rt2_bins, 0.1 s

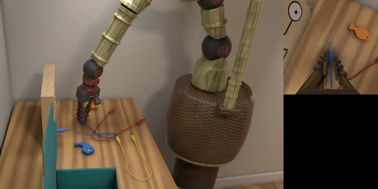R 594 113 24, 19 -18 -97, -71 -71 -1, 14. Camera 302 1241 734, 2 -90 -44, -99 -8 10

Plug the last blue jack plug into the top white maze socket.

0 128 128 131 128 128 128 255
